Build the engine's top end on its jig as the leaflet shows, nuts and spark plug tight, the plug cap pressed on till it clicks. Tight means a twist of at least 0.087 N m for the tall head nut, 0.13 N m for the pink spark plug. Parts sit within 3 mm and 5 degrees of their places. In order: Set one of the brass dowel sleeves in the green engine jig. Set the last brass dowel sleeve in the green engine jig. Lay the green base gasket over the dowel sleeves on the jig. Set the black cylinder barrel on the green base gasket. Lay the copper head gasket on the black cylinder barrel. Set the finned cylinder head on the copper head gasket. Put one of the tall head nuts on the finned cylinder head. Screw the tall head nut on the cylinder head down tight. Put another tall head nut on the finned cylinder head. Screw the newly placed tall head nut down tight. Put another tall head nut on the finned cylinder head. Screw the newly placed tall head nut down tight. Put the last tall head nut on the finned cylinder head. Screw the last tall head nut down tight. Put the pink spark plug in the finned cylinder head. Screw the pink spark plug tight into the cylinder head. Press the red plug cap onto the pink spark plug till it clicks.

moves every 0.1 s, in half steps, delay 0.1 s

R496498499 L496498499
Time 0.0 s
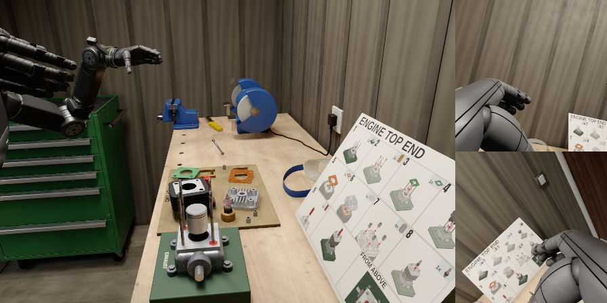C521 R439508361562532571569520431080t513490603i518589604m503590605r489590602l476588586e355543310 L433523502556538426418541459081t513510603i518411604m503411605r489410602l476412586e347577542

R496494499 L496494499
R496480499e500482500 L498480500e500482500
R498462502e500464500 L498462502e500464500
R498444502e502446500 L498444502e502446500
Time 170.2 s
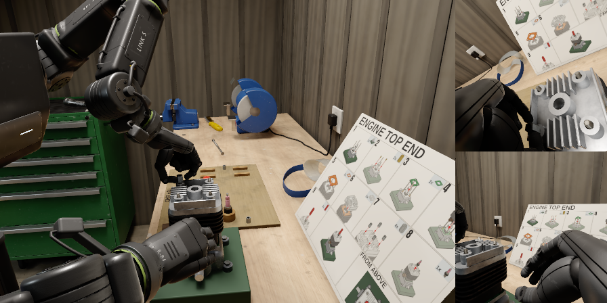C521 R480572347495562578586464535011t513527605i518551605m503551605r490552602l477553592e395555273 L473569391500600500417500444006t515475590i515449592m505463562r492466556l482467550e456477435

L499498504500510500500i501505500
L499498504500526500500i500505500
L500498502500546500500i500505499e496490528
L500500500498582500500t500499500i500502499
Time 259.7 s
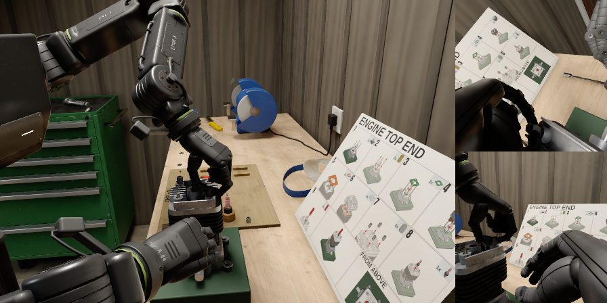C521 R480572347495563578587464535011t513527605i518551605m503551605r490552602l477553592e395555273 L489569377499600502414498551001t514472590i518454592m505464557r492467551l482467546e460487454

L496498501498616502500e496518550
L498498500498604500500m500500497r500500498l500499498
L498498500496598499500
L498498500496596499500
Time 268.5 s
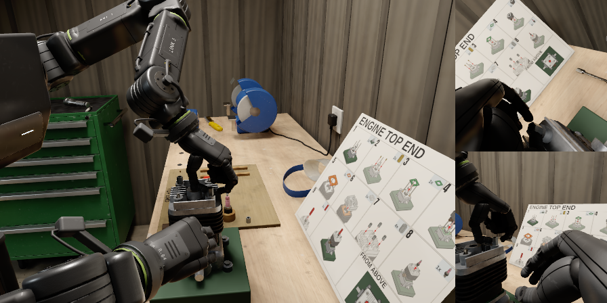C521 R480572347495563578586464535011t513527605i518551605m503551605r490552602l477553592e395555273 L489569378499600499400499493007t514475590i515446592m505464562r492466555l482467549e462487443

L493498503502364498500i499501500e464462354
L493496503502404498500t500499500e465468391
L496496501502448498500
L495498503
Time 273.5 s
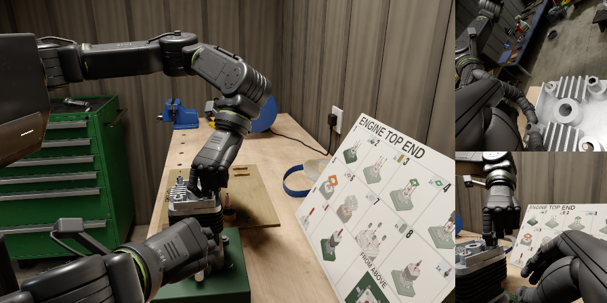C521 R480572347495562578586464535011t513527605i518551605m503551605r490552602l477553592e395555273 L488570377500600502544498590006t515475591i519452593m505462552r491464547l482465543e466513460

L501496504498364498500t500501500i500495499
L500496502496378499500t500499500i500496499m500500501r500500501
L496496501496394499500t500498500i499498500m500500503r500500502l501501502
L493496503496406499500t500498500i498500500m500500505r500500503l500501503e479404463
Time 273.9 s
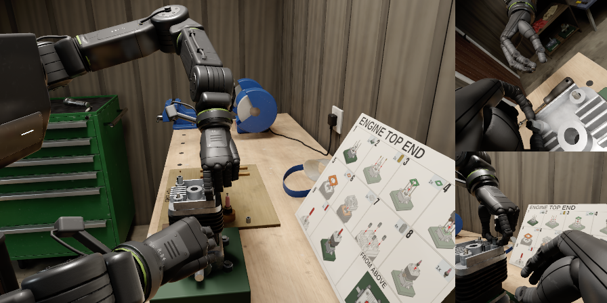C521 R480572348495562578586464535011t513527605i518551605m503551605r490552602l477553592e395555273 L489570377500600502473498596009t515476591i518446592m505463554r492465548l482466544e461495463

L493498505498402500500m500500505l500500503e492462478
L495498505498384500500i498501500m500500505r500502503l500500503
L501496504498368498500m500501504r500502503l500500501
L504494503499356496500i498500500r500501503l500500501e520512431
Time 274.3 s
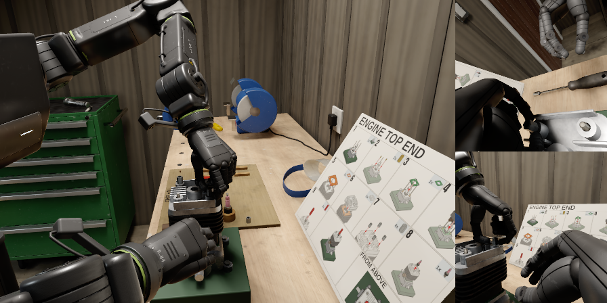C521 R480572348495563578586464535011t513527605i518551605m503551605r490552602l477553592e395555273 L488570378498600501422498563007t515474591i516447592m505463561r492467553l482466548e461491459

L500494502499354496500l500500501e514492399
L494498501501354496500e502472370
L491498502502354498500r500500501e485454352
L493498505504354499500r500500501e465446338
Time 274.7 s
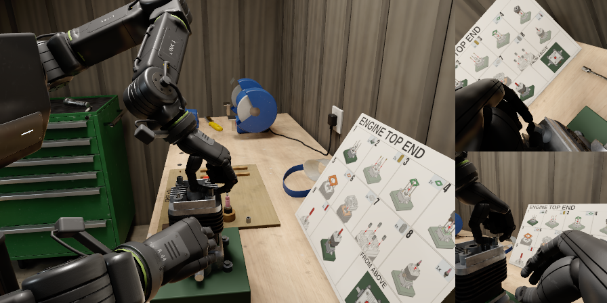C521 R480572347495563578586464535011t513527605i518551605m503551605r490552602l477553592e395555273 L488570378499600499401499485007t515475591i515447592m505464562r492467554l482466549e462488441

L493496503502378498500l501501501e459452359
L496496501502422498500
L496496501
hold
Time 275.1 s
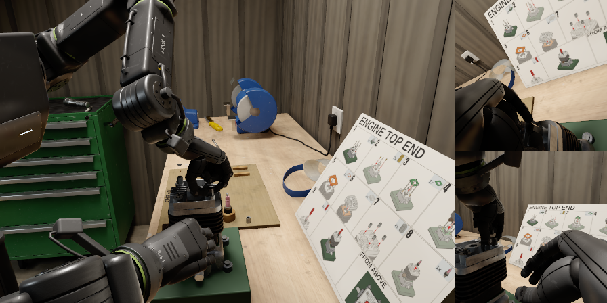C521 R480572347495562578586464535011t513527605i518551605m503551605r490552602l477553592e395555273 L488569378500600500423500436007t515475591i515447592m505464562r492467555l482467550e457482424

hold
hold
L498498502500502500500t500501500i501503500
L498498502500504500500i501506500
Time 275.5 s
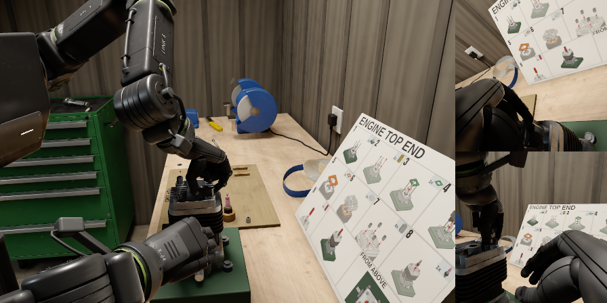C521 R480572347495562578586464535011t513527605i518551605m503551605r490552602l477553592e395555273 L488569378500600500423500436007t515475591i515447592m505464562r492467555l482467550e457481423

L497498504500506500500
L499500504500508500500i501506500
L499500504500508500500i501506500
L497500504500514500500t500499499i500501499
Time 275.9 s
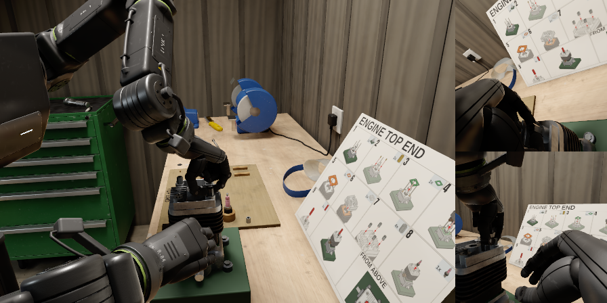C521 R480572347495563578586464535011t513527605i518551605m503551605r490552602l477553592e395555273 L488569378500600500421500439004t515476591i516454593m505464562r492467555l482467550e457481424

L498500502500550500500t501491496i501507494m500500499r500499499l500500499
L498500502500594500500t502481490i503515487m500500498r500500498l500500498e518510583
L500498500498626500500t503475484i505521481m500500497r500500497e525520621
L500498500498640500500m500500497l501500498
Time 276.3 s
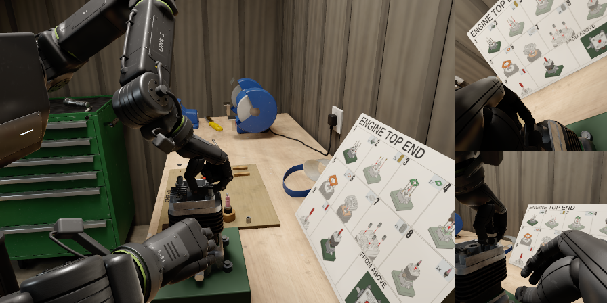C521 R480572347495562578586464535011t513527605i518551605m503551605r490552602l477553592e395555273 L488569378499600501403499476001t515473590i516454591m505464560r492467553l482467548e459482435

L500498500498644500500t503475484i506523480m500500497r500500498l501500498e517540640
L498498500500644500500t503475483m500500497r500500498e511554637
L498500500500640500500i506523479r500500498l500500498e507556620
L496500501498634500500i506524478m500500497r500500498e499544587
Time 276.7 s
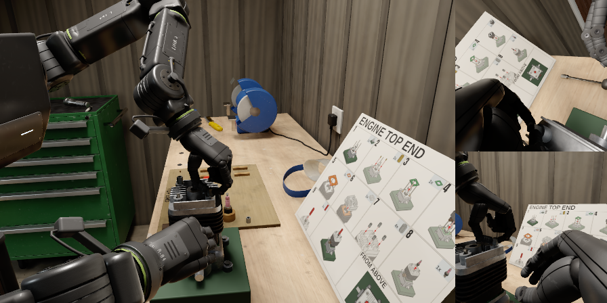C521 R480572347495563578587464535011t513527605i518551605m503551605r490552602l477553592e395555273 L489569378499600501416498554000t515472591i515454592m505464557r492467551l483467546e461489456

L498500502496608499500e499534555
L498498502496578499500m500500498r500499498l500499498e503538537
L498498502496552499500
L498500502498540500500m500499499
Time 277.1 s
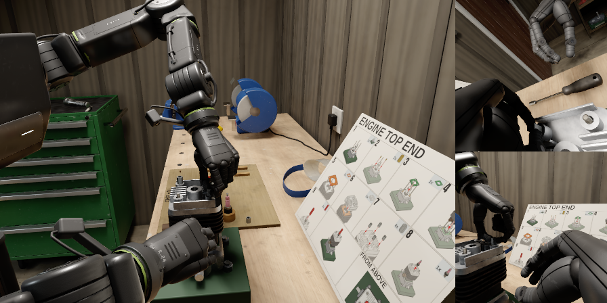C521 R480572347495562578586464535011t513527605i518551605m503551605r490552602l477553592e395555273 L489569377500600501455499589000t516471591i515454593m505464554r492466549l482466544e461494464

L496500501498536500500
L496500501500534500500m500499499r499499499l500499499
L495500503500526500500
hold
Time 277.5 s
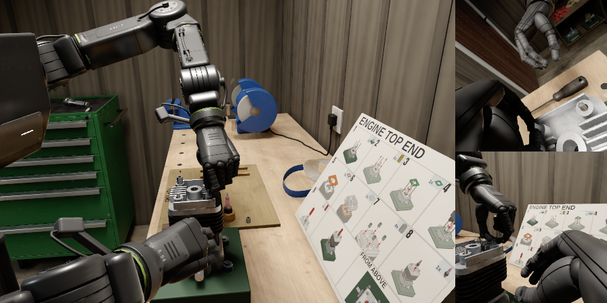C521 R480572347495563578586464535011t513527605i518551605m503551605r490552602l477553592e395555273 L489569377500600500473500596001t516471591i515453593m505462553r491465548l482465543e462499466

hold
Li507525477r500499499
hold
hold
L495500503500526502500
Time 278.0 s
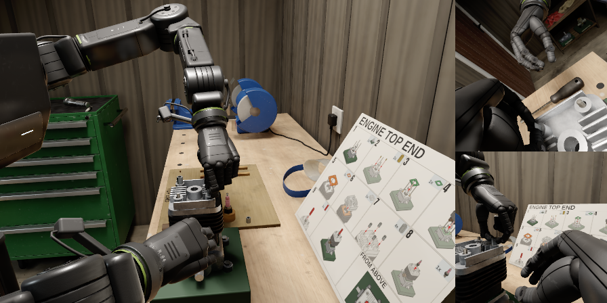C521 R480572347495562578586464535011t513527605i518551605m503551605r490552602l477553592e395555273 L489569377500600500475500597001t516471591i515453593m505462553r491464547l482465543e462500466

L495500503500550500500
L494500501500570502500
L493500503500574500500
L493500503500556502500
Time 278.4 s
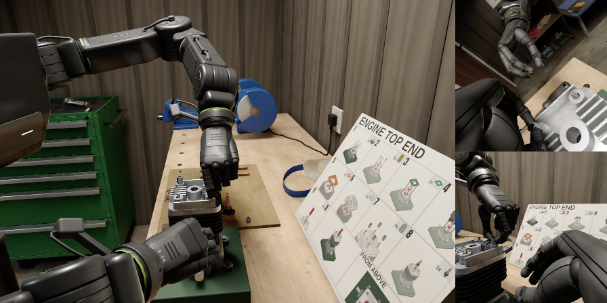C521 R480572347495563578587464535011t513527605i518551605m503551605r490552602l477553592e395555273 L489569377500600500507500600001t518471591i515453593m505462553r491464547l482465543e464509466

hold
Lt499477482i507525476
hold
hold
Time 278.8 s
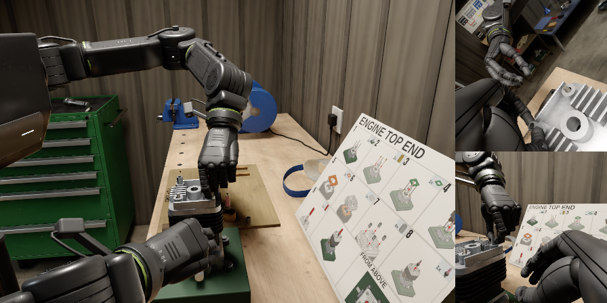C521 R480572347495562578586464535011t513527605i518551605m503551605r490552602l477553592e395555273 L489569377500600500520501598001t519471591i515453593m505462553r491464547l482465543e464512465

L495498503500500500500
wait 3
L498498502500500500500
hold
Lt498477482i507525475
hold
hold
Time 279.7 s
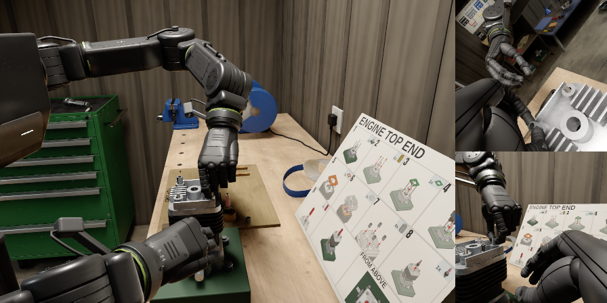C521 R480572347495563578586464535011t513527605i518551605m503551605r490552602l477553592e395555273 L489569376500600499520501598001t517471591i515453593m505462553r491464547l482465543e464512465

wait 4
Lt498486491i504517488
Lt500499499i500502499
Lt501501500i500499500
Lt503502500i500498500
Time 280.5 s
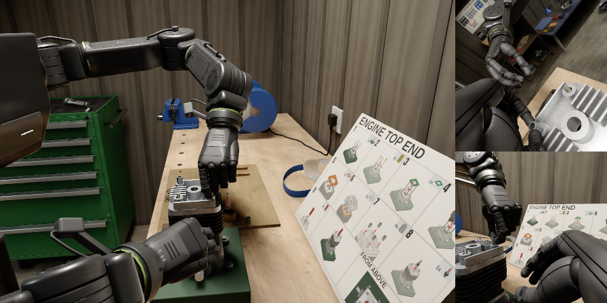C521 R480572347495562578586464535011t513527605i518551605m503551605r490552602l477553592e395555273 L489569376499600499520501598002t516472591i515453593m505462553r491464547l482465543e464512465

Lt502502500i500497500
Lt501502500i500497500
Lt499504500i499494499m500501503r500501502l500501501
Lt498502500i499496499m500500505r500502505l500502505
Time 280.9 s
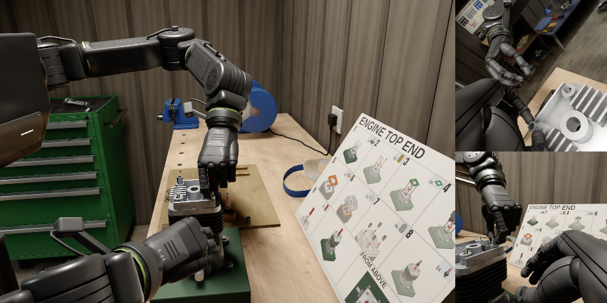C521 R480572347495563578586464535011t513527605i518551605m503551605r490552602l477553592e395555273 L489569376500600499520501598007t518475591i515448593m505463554r491465547l482465543e464512465

Lt498500500m500500505r500501504l500501504
Lt498499499m500500505
Lm500501504r500500502l500500501
Lt499499500m500500503l500500501
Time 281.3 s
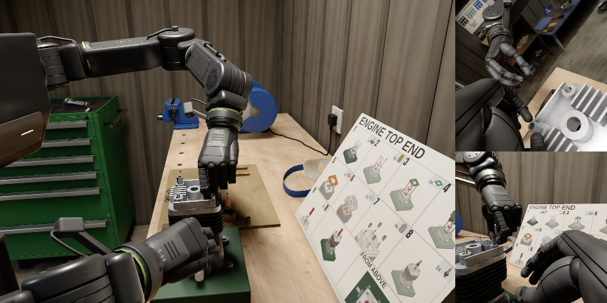C521 R480572347495563578586464535011t513527605i518551605m503551605r490552602l477553592e395555273 L489569376499600499520501598008t515475590i514446592m505463560r491466552l481466547e464512465

Lr500500502
Lm500500501r500500502l501500501
Lm500500501l501500501
Lr500500502l500500501
Ll500500501
Ll500500501
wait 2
L495472503
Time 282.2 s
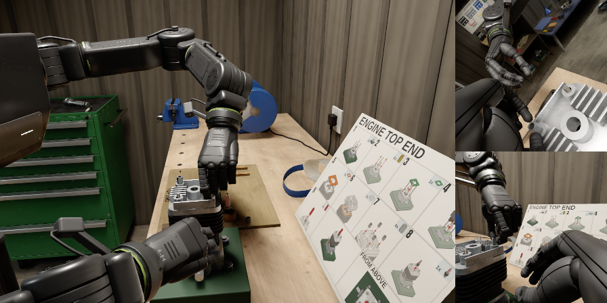C521 R480572347495563578586464535011t513527605i518551605m503551605r490552602l477553592e395555273 L489569376500600499520501598008t515475591i514446592m505463562r491466555l482467549e464512465

L493450503502500500500
L493450505
L495470503
hold
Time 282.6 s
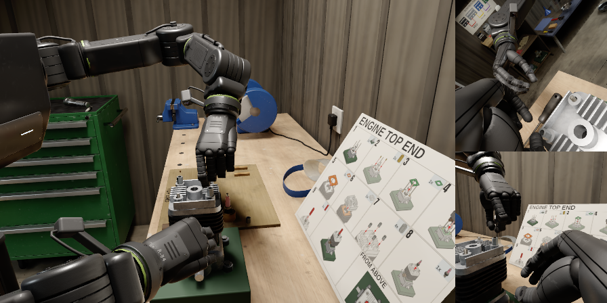C521 R480572347495562578586464535011t513527605i518551605m503551605r490552602l477553592e395555273 L488562377499600500520500598008t515475591i514446592m505463562r491466555l482467549e464509466

hold
hold
L498500502
hold
hold
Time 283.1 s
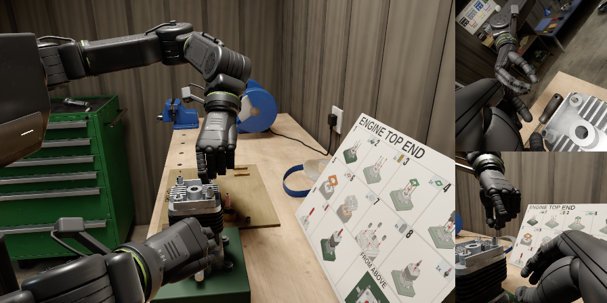C521 R480572347495563578586464535011t513527605i518551605m503551605r490552602l477553592e395555273 L488562377499600500520500598008t515475591i514446592m505463562r491466555l482467549e464509465

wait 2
L513496519500498498500t500503500i500497500
L529498538500494498500
L549518561500488500500e490512531
L561546573500486500500
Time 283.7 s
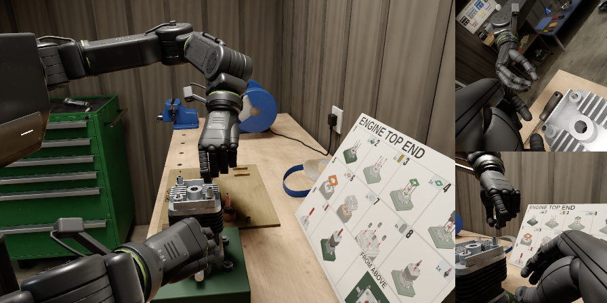C521 R480572347495562578586464535011t513527605i518551605m503551605r490552602l477553592e395555273 L491562380500600501518499598011t515477591i514443592m505463562r491466555l482467549e463510468

L567566583500484500500i500500499
L567576585500484498500
L558580587500484498500
L547584589500482498500e485544532
